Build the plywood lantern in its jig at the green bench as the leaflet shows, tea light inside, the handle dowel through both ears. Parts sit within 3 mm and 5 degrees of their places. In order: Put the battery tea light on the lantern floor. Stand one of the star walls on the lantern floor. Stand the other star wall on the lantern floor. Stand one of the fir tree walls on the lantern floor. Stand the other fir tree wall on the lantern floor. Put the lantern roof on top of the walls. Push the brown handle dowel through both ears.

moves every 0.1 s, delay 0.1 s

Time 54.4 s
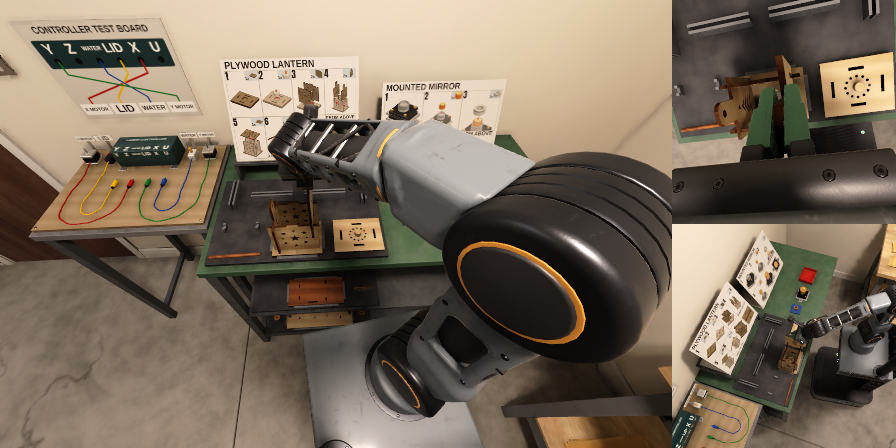C554 R485609364497583556600501505006e533539271

R500519500
R500522500
R500524500
R500525500
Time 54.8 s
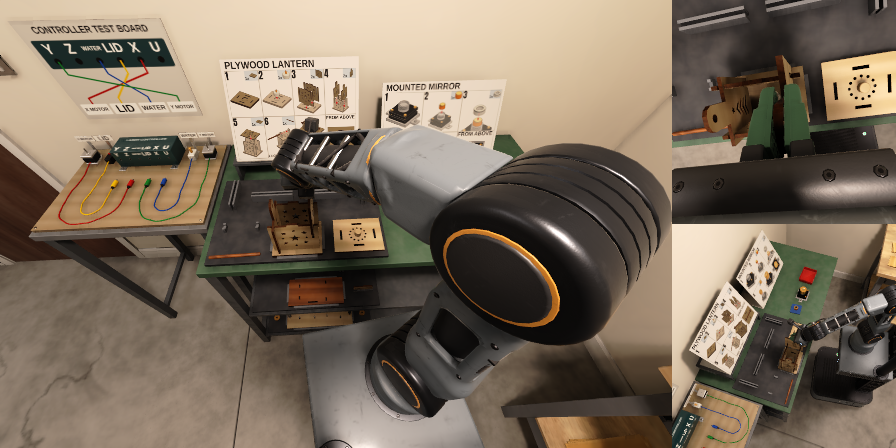C554 R485618364497583556600500505006e531539274

R500525500
R500524500
R501523499
R500518499
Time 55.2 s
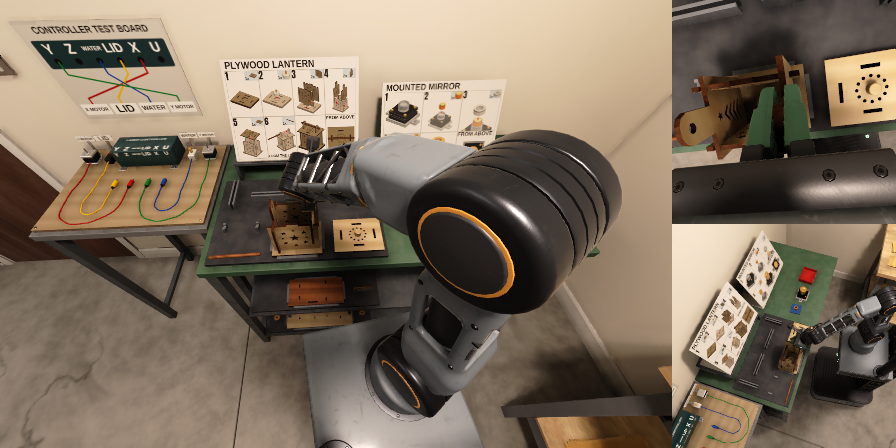C554 R485628364497583556600500505006e528540279

R500513500
R500509500
R500508500
R500507500
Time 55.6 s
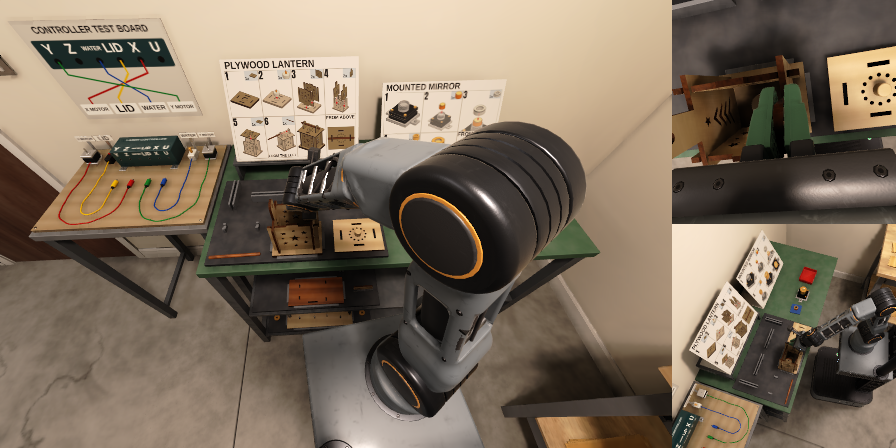C554 R485634363497583556600500505006e526540282

R500506500
hold
R500501500
hold
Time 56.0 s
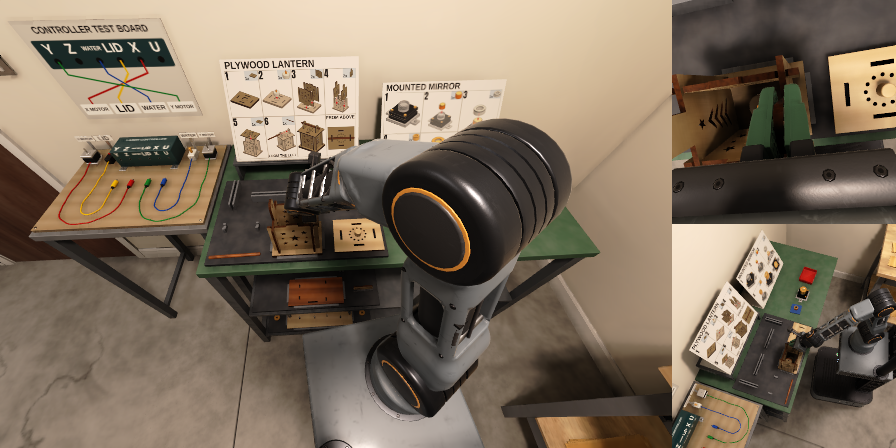C554 R485636364497583556600500505006e525541283

hold
R500501500500500500520
hold
hold
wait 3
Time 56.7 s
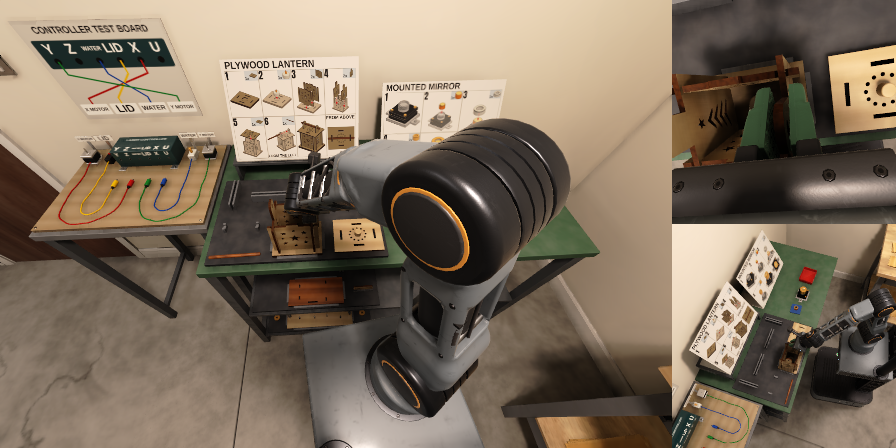C554 R485636363497583556600500505021e525541283

hold
hold
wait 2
R500494500
R500487500
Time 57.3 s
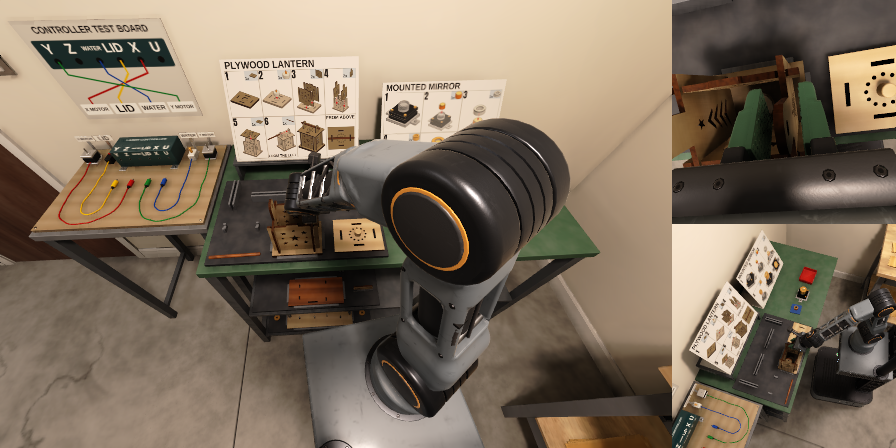C554 R485635363497583556600500504026e525541282

R500475500
R501465501
R506463500500501500500
R513467499499502500500
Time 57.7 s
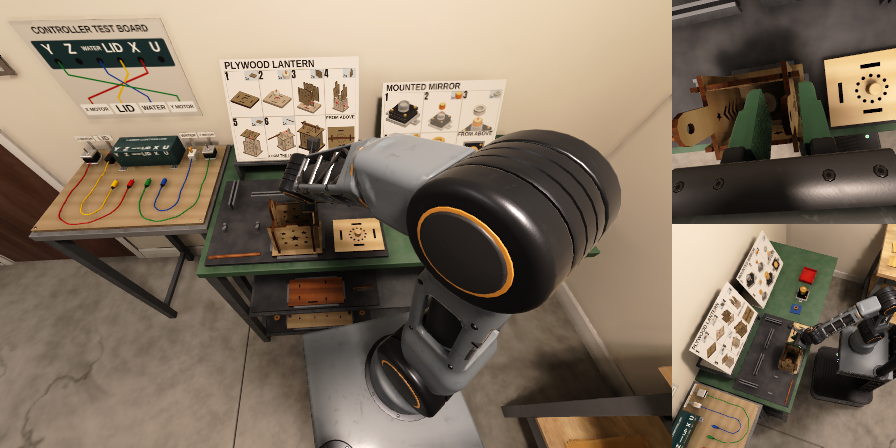C554 R486622364497583556600501504026e530539275

R526478497499504500500
R539490496499506500500
R548500495498507500500
R549506496498508500530
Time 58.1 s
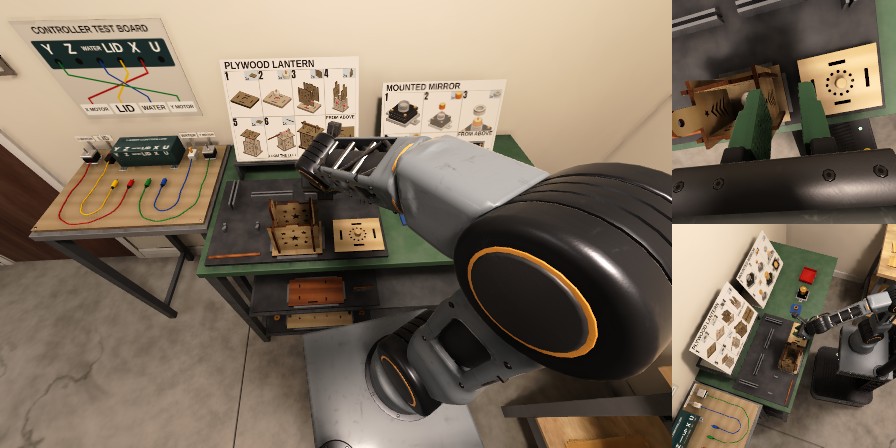C554 R501617362501584554600501496026e536539266

R545517496498509500500
R538529496497510499500
R524541497497510500500
R511548498498509500500
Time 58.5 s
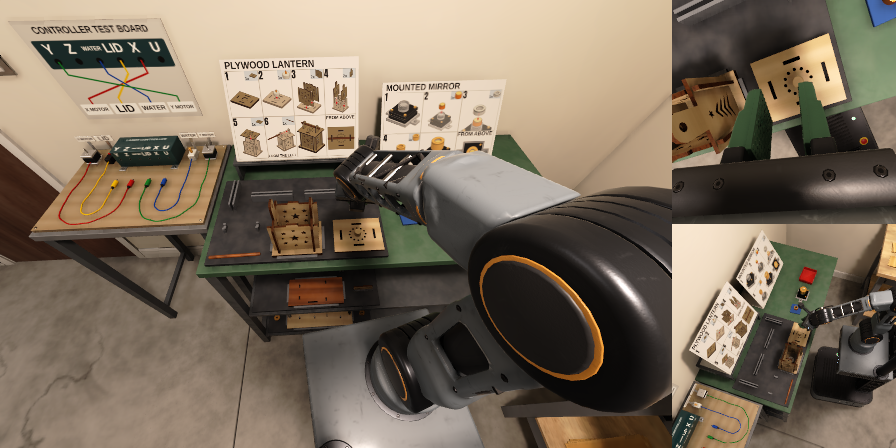C554 R517628360508586551598501483034e536539267

R502547499498508500500
R499541500498507500500
R498533499499505500500
R498526499499503500500
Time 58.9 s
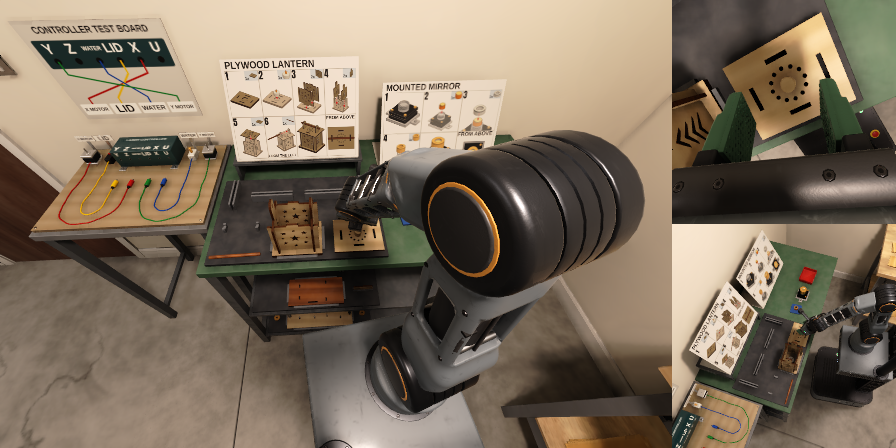C554 R518645360513587547596500473056e532540279

R499517500500502501500
R500510500500502501500
R500504500
R500501500
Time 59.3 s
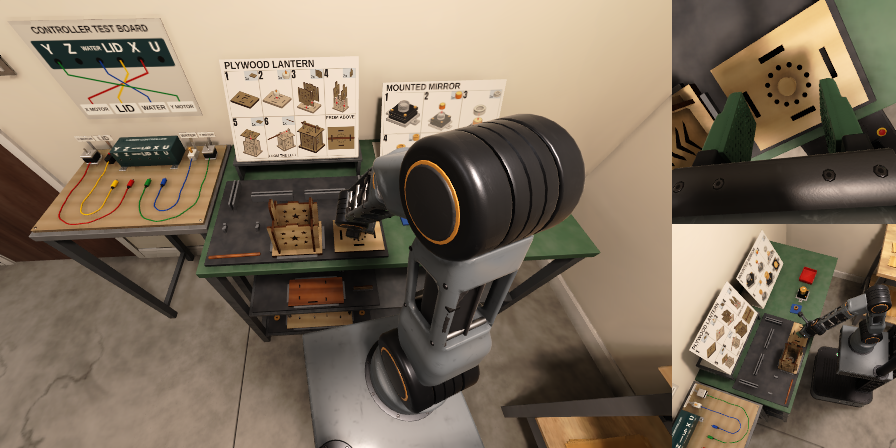C554 R517651359514587546595501470056e528541287

hold
hold
R501504504500500500478
R502509508
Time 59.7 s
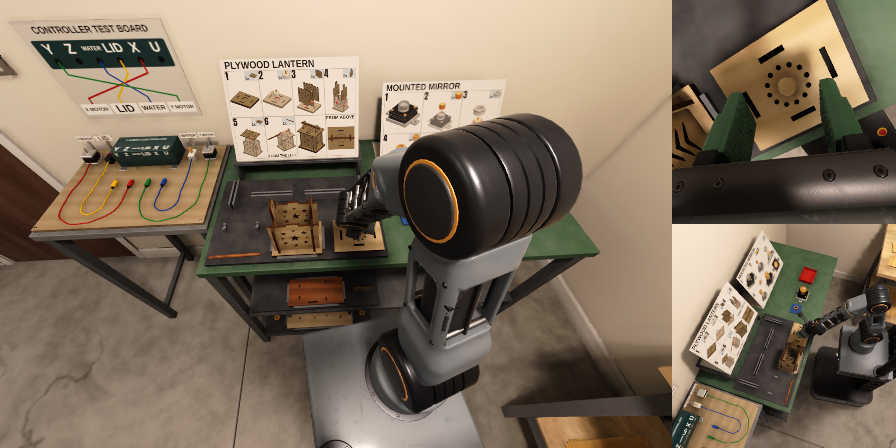C554 R517652360514587547595501470056e528541288

R503515511
R504518512
R503518510
R502517506
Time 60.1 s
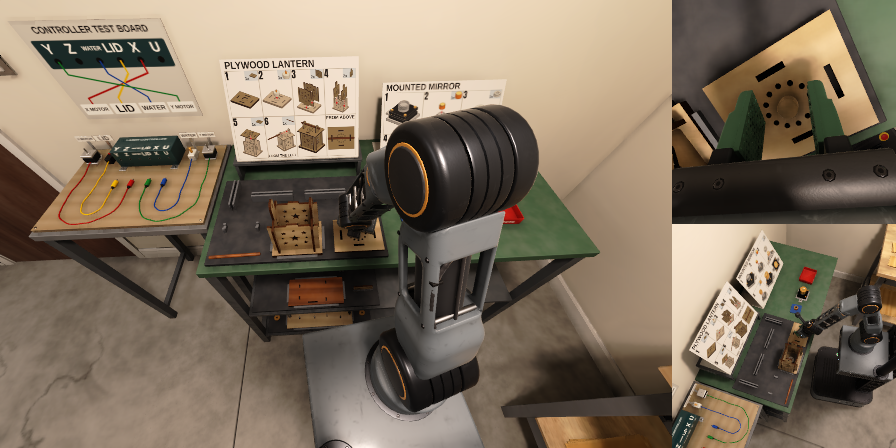C554 R519659365514588546595501470034e526545297

R501513502
R500508501
R500504500
hold
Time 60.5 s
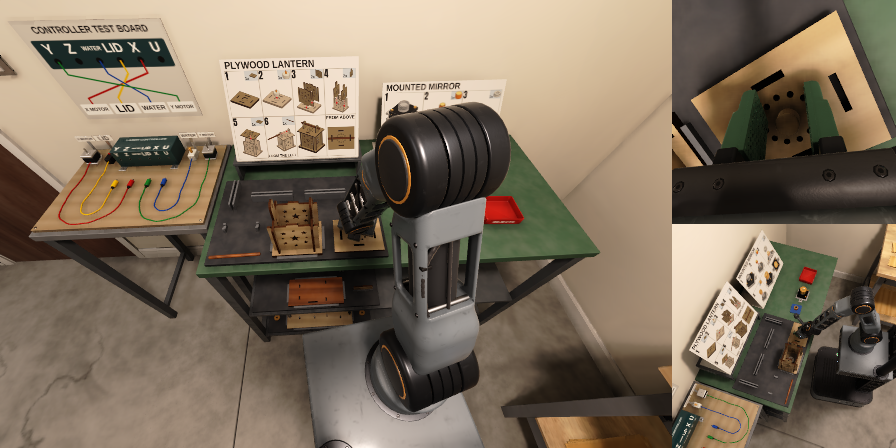C554 R519663365514588546595501470034e525547301

R500500500
R500499500500500500466
hold
R500500500
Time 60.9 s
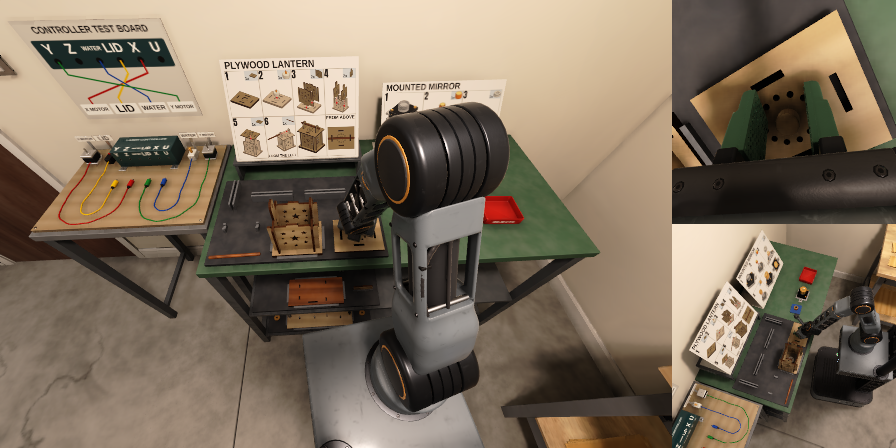C554 R519663365514588546595501470034e525546301

hold
hold
hold
hold
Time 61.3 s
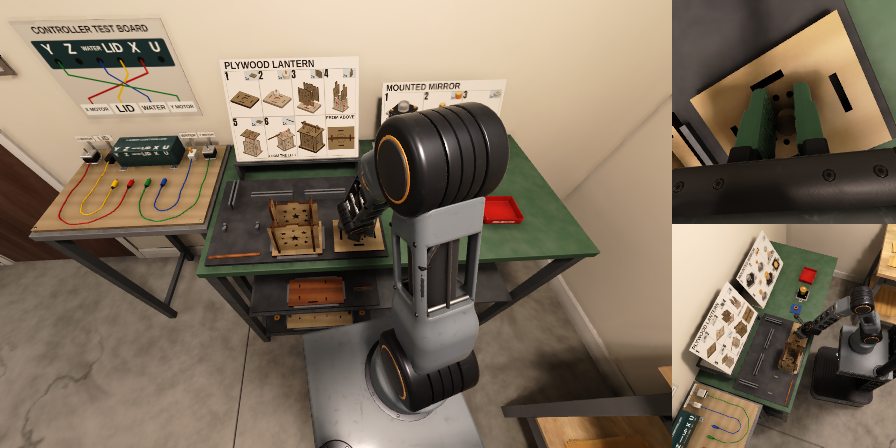C554 R519663365514588546595501470018e525547301

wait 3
R500494500
R500486500
R500476500
R501468501
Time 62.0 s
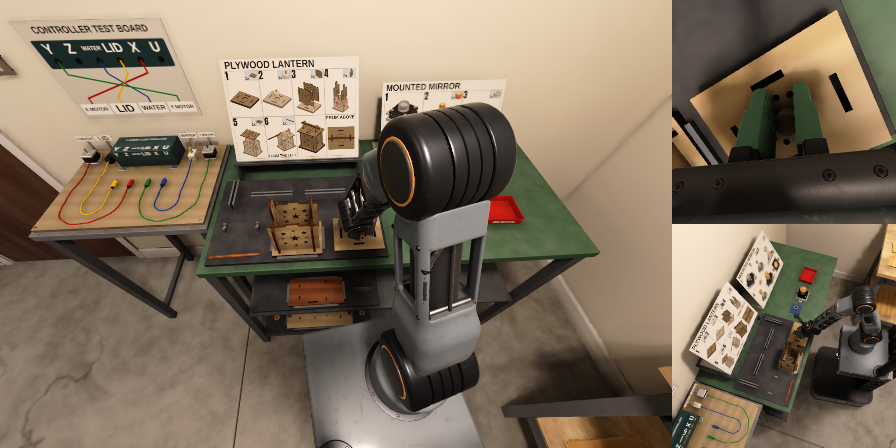C554 R519659365514588546595501470018e527544296

R501462501
R500460500
R499456500
R499452500
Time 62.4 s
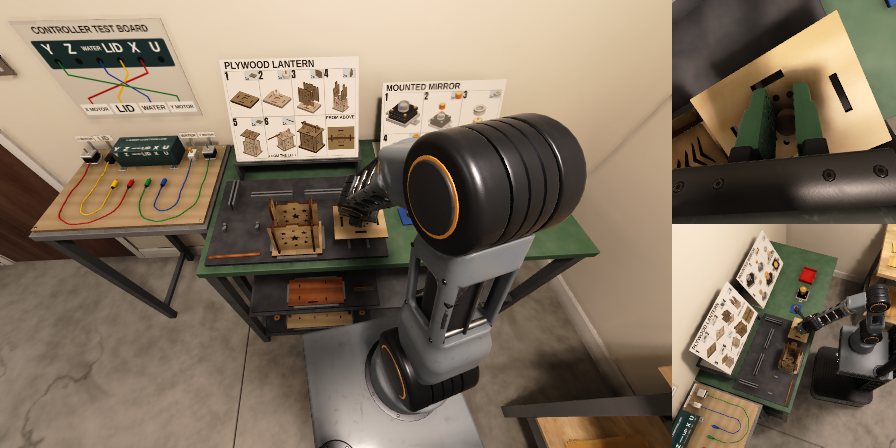C554 R519643366514587547595501470018e531540282

R496449500
R491452499
R478459499
R465469499
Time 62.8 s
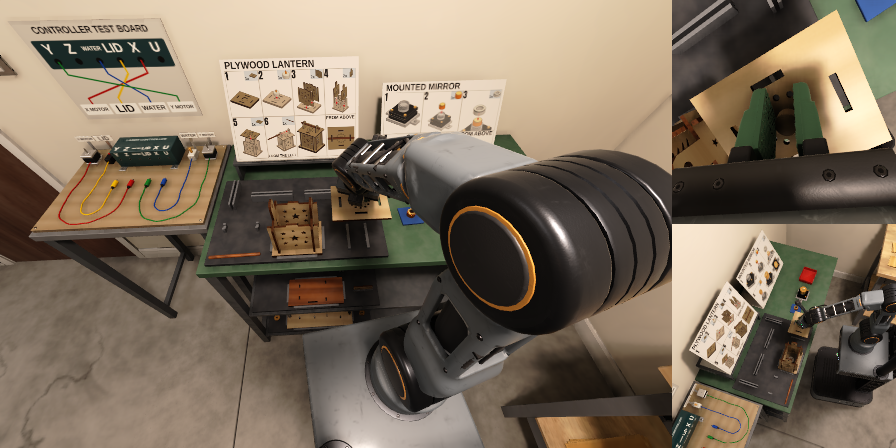C554 R517624365513587547595501470018e534539272

R455482499
R451493498
R449498498
R450500498
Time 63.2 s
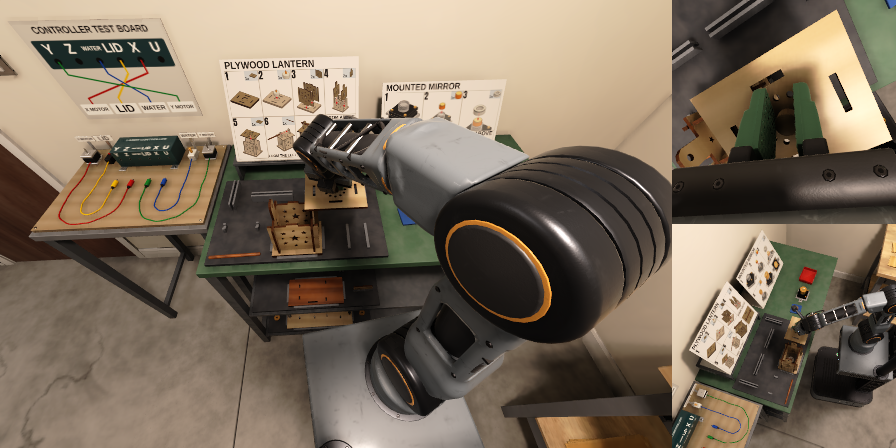C554 R499615365514587547595501470018e532539274

R453501497
R460503498
R471508499
R481513499
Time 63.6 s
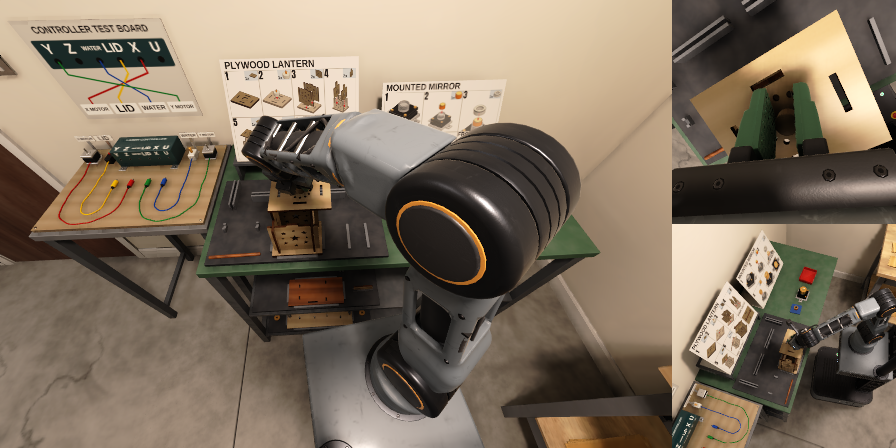C554 R478615364514587546595501470018e523541282

R490513500
R496509500
R500504500
R501501500
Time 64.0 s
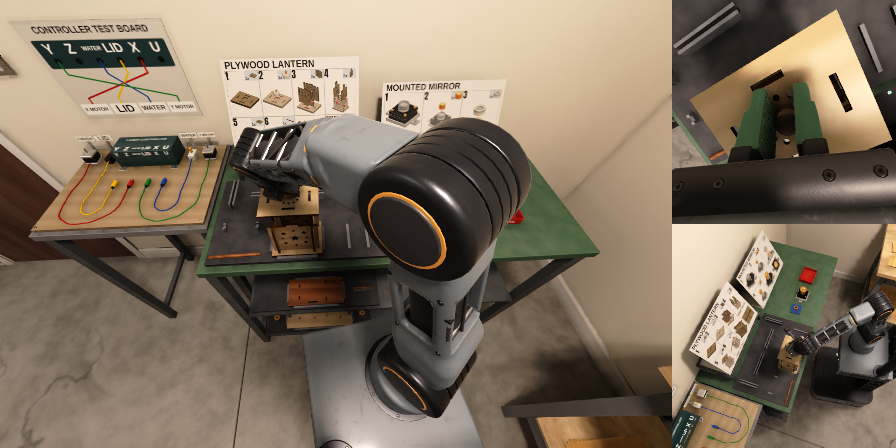C554 R474620364514587546595501470018e520542284

hold
hold
hold
R500502500
R500504500
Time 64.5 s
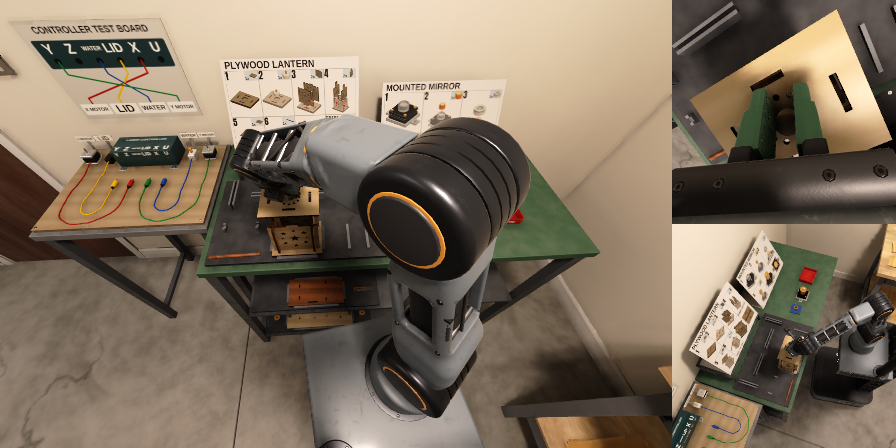C554 R474621364514587547595501470018e520542284

R500505500
R500505500
R500506499
R500506499
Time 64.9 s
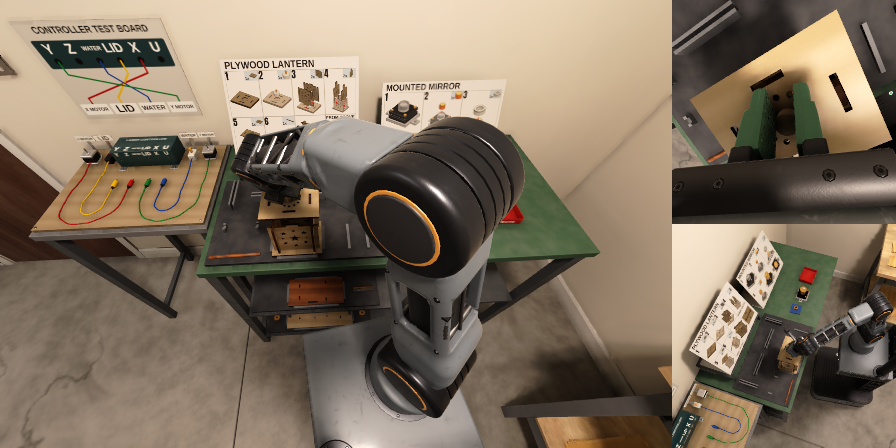C554 R474623364514587547595501470018e520542285

R500505500
R500505501
R501505500
R501505500
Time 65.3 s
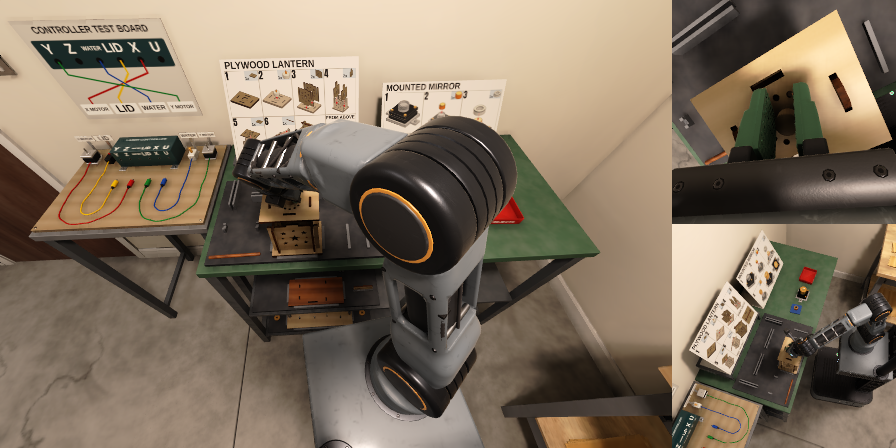C554 R474625364514588546595501470018e519542286

R500505500
R500505500
R500505500
R500506500
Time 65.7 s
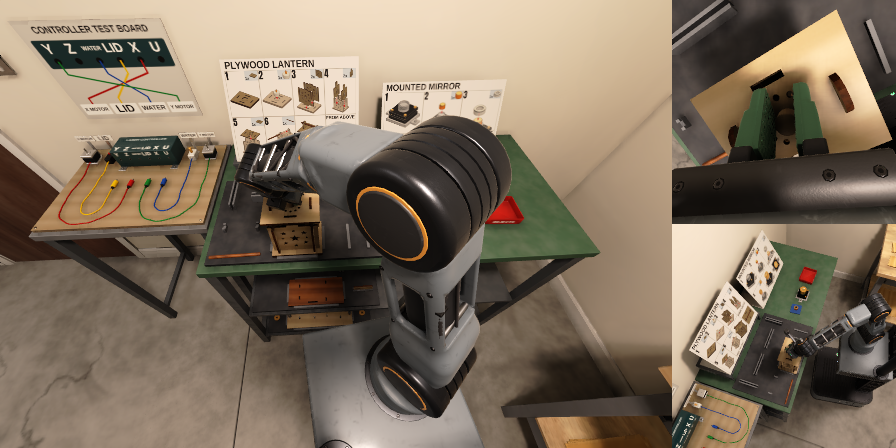C554 R474628364514587547595501470018e518543286

R500506500
R500505500
R500505500
R500505500
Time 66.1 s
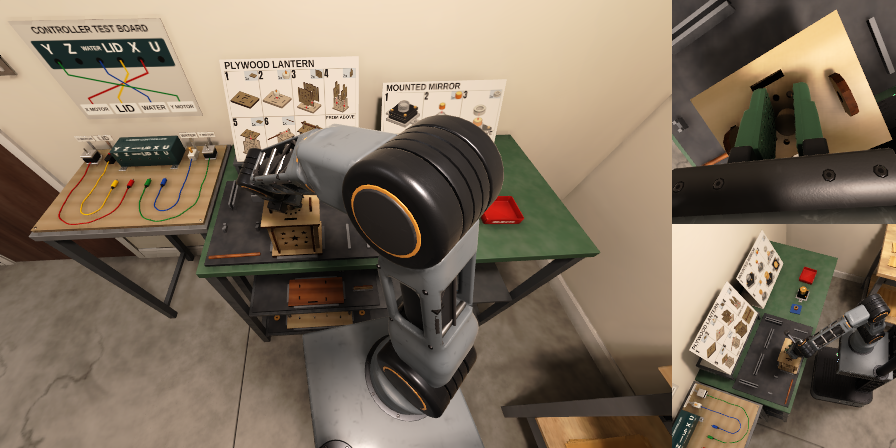C554 R474630364514588546595501470018e517543287

R500505500
R500505500
R500505500
R500505500
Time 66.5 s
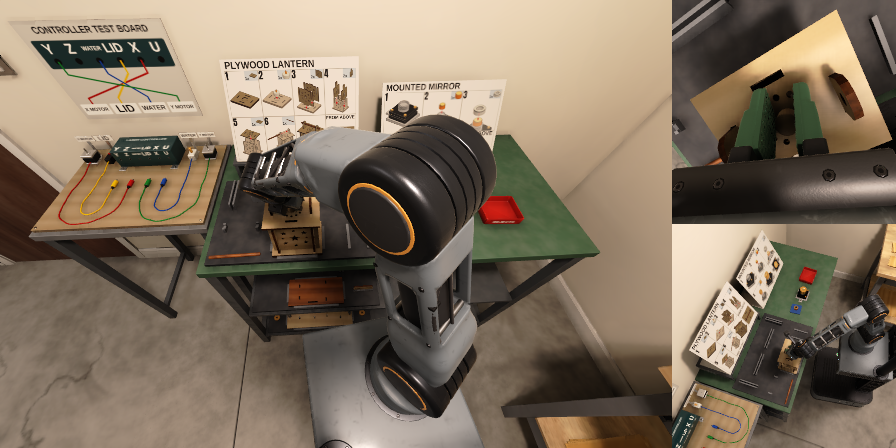C554 R474632364514587546595501470018e517544288

R501506500
R501506500
R500504500
R500503500
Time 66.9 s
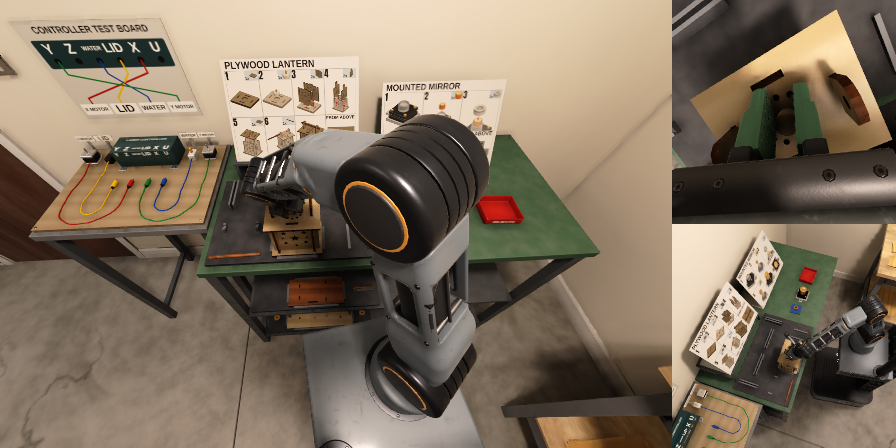C554 R474635364514587546595501470018e516544289

R500502500
hold
hold
R500500500500500500515
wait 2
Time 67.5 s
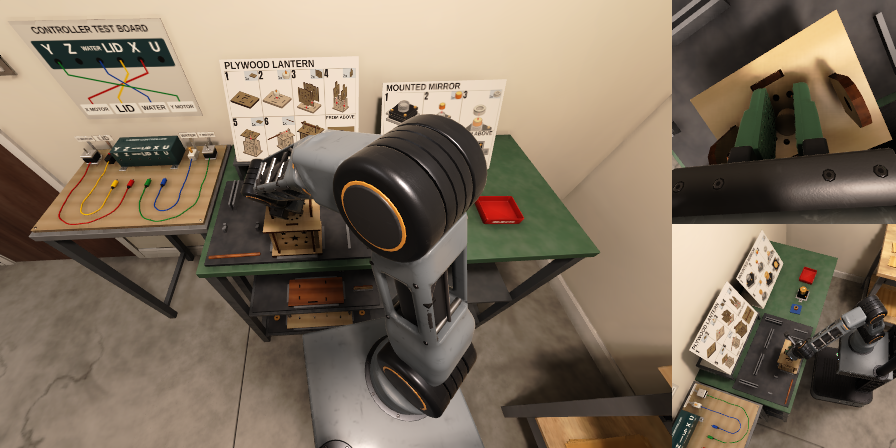C554 R474635364513587547595501470018e516544289

hold
hold
hold
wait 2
R500494500
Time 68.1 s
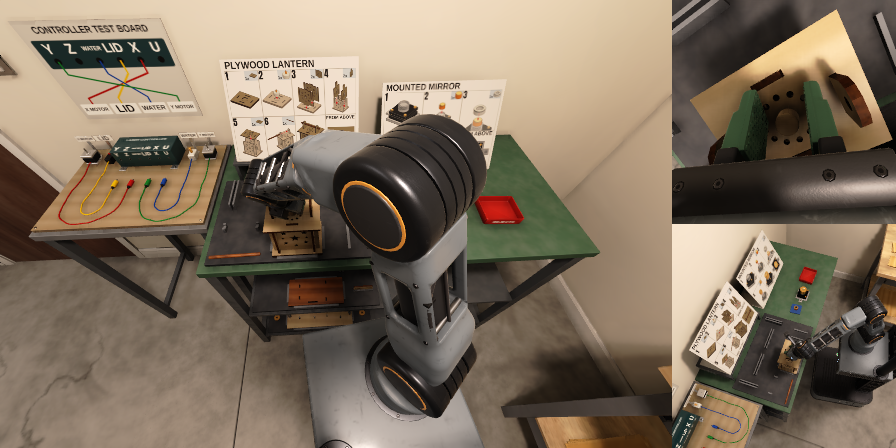C554 R474635364513587547595501470033e516544289

R500485500
R500472500
R500463500
R496463499500497500500
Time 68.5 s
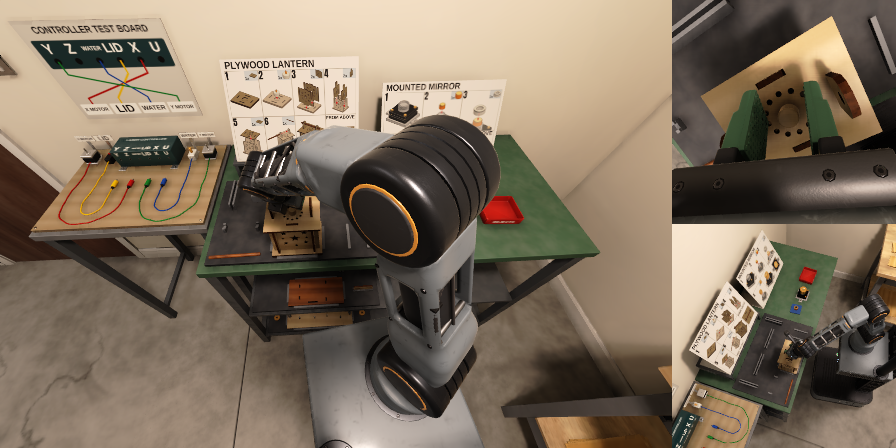C554 R474627364513587547595501470033e519542285

R490470497500492500500
R479483495500485500500
R470496492500478500500
R463505490500473499500
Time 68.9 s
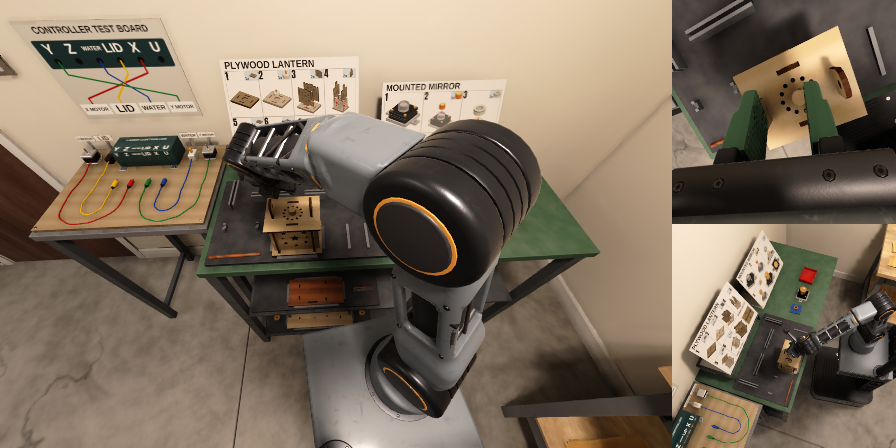C554 R467616362505587548599502487033e521541283

R461508489500471500500
R460510489501470500500
R460510488501469501500
R460510488500469501500
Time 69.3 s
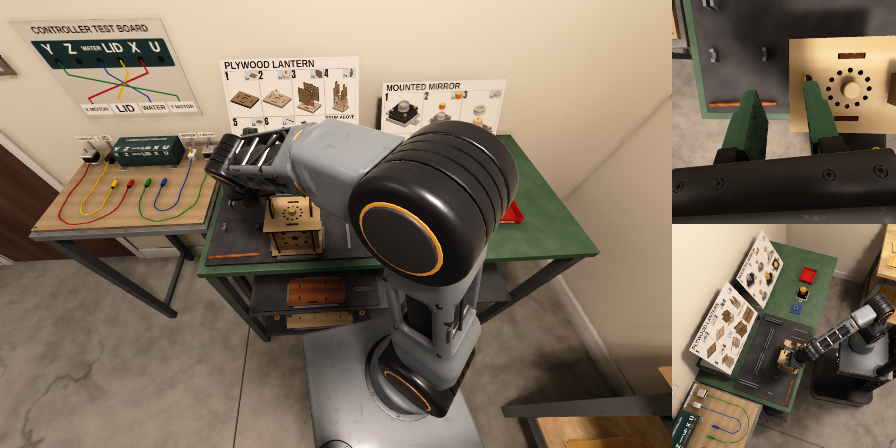C554 R451620357485587547595500530033e517543284

R460511488500470500500
R462515488500470500500
R463518487500469501507
R467521488500470501500
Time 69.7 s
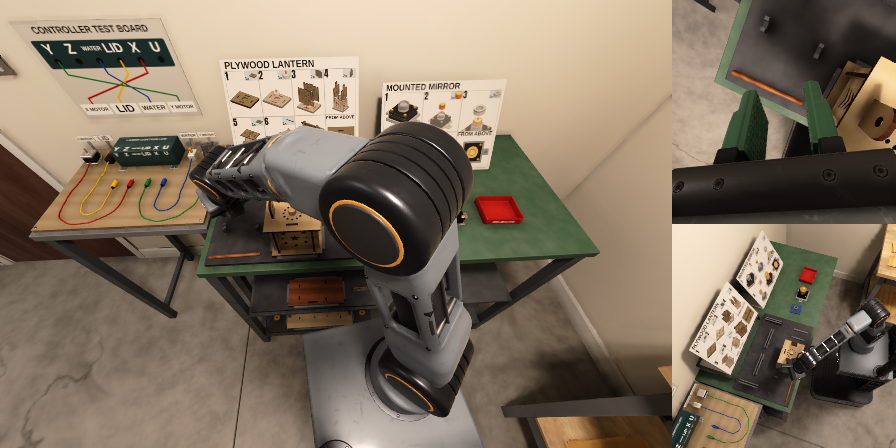C554 R434625352466587536573500569033e510546288

R469526489500470501500
R472532490500470501500
R475537491500470500500
R480540492500472500500
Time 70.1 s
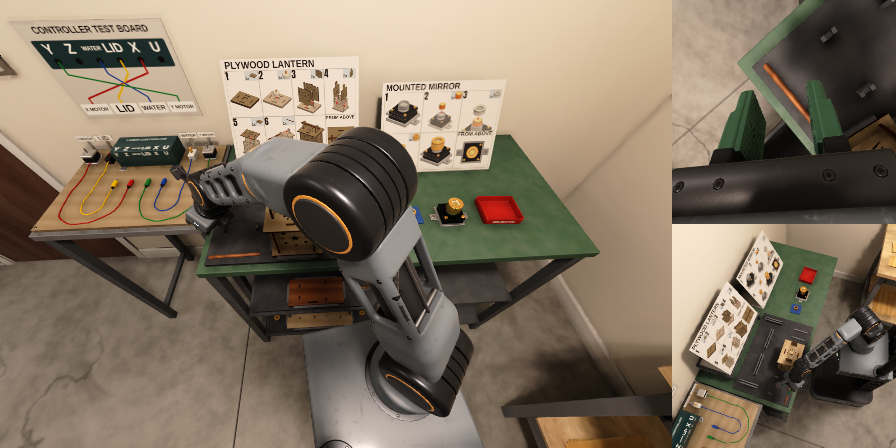C554 R421638348454587518535500594040e500552295

R484541493500475501500
R489535495500480501500
R493528496500485501500
R496519498499490500500
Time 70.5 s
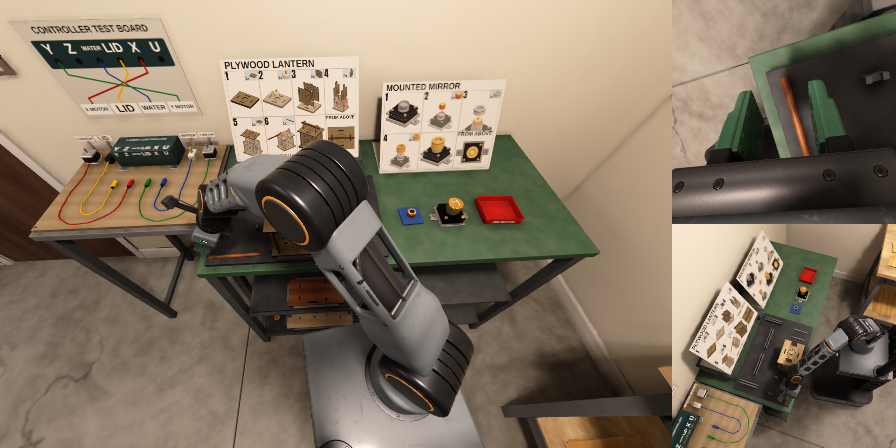C554 R414653345450587502502499600040e492561302

R498512499499494500500
R499505500500497500500
R500502499
hold
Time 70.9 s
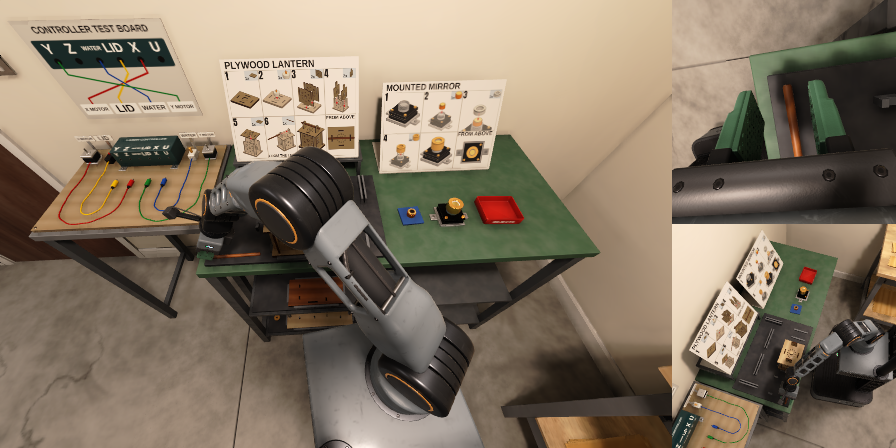C554 R413658345450587497494500600040e490563304

hold
R496503500500500500482
R492507500
R490512500
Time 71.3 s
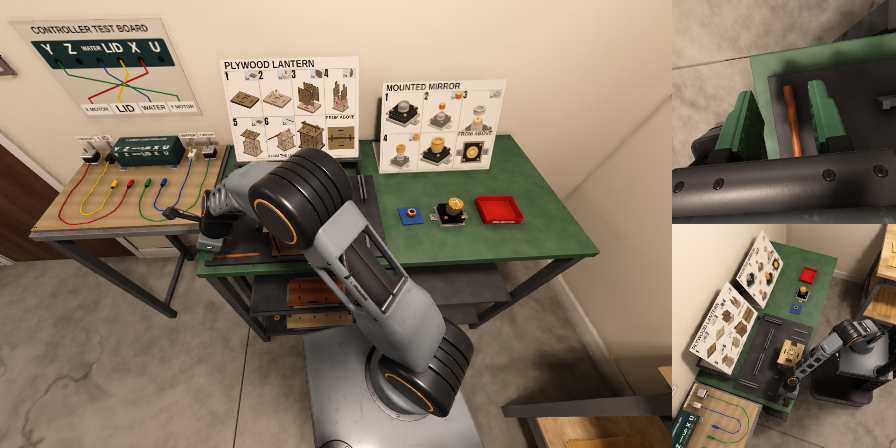C554 R412659345450587497494500600040e489565304

R490514499
R493514500
R496513500
R499510500
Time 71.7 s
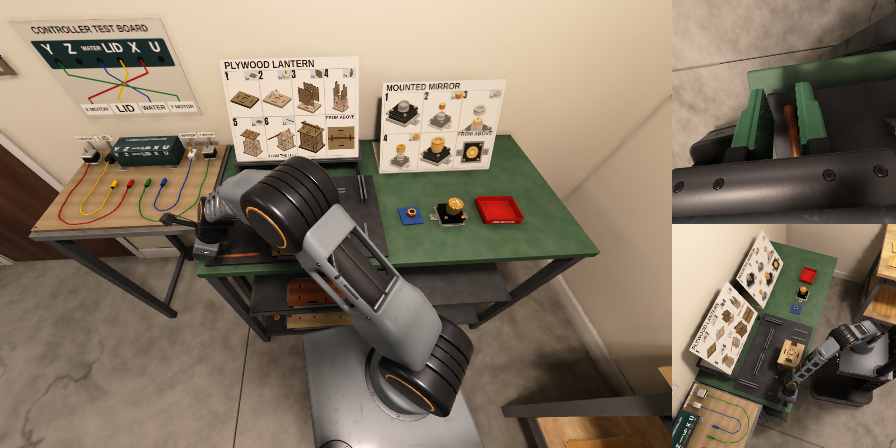C554 R408665344450587497494500600022e486569306

R500507500
hold
hold
hold
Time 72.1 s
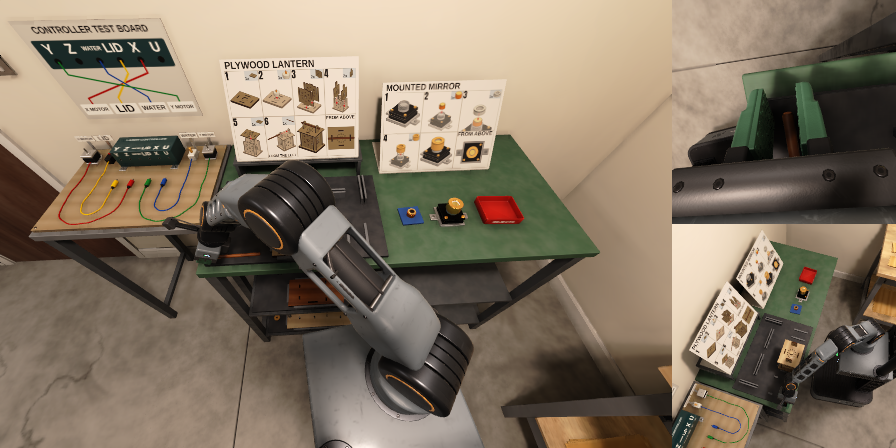C554 R408667344450587497494500600022e485570306

R500500500500500500478
hold
hold
hold
hold
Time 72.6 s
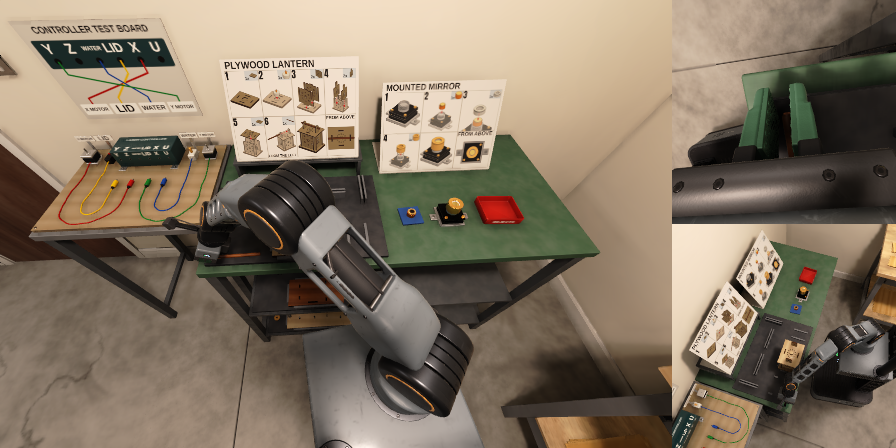C554 R408668344450587497494500600009e485570306

hold
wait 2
R500494500
R500486500
R500472501
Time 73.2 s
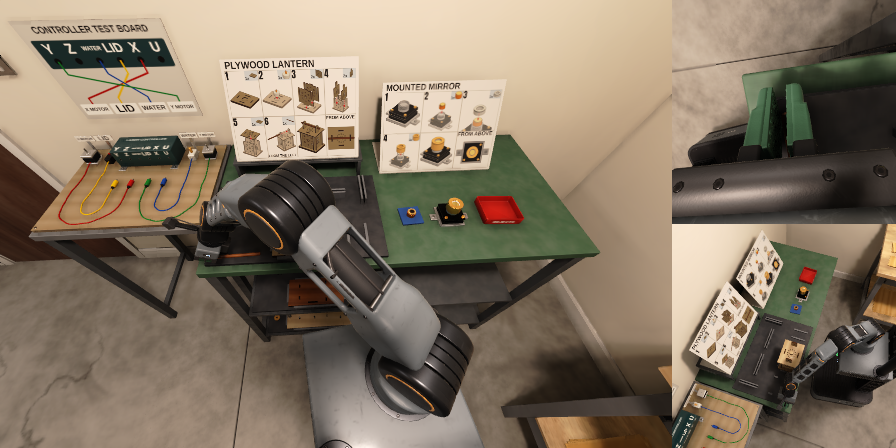C554 R408666344450587497494500600009e486569305

R499461504
R498454511500501500500
R498454517
R499456520500501500500
